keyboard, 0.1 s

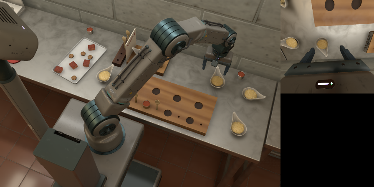R 324 1144 846, 0 100 0, -94 0 34, 87. Base. Camera 1279, -1 85 53, 100 1 0

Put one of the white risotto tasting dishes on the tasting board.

> d9 f12 q5
